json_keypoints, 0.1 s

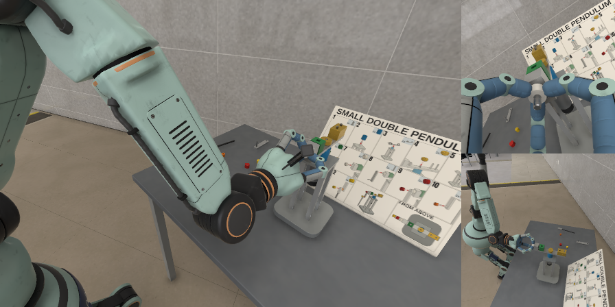R 513 -272 275, 100 -4 1, -1 -49 -87, 14, tips 0 -17 131, 14 7 132, -12 7 132. Base. Camera 104 -416 529, 61 56 -56, 69 -72 4
{"arm": {"points": [392.7, -267.5, 274.2, 512.8, -263.6, 290.4, 512.5, -280.5, 260.4], "thumb": [0.0, -16.6, 130.9], "index": [13.5, 6.7, 132.0], "middle": [-12.3, 6.6, 131.7]}, "base": [0.0, 0.0, 0.000]}

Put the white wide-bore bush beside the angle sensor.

{"arm": {"points": [394.8, -267.6, 274.2, 514.8, -267.2, 284.1, 514.6, -277.1, 266.7], "thumb": [0.0, -11.5, 127.6], "index": [6.3, 2.1, 127.7], "middle": [-4.2, 2.5, 126.4]}}
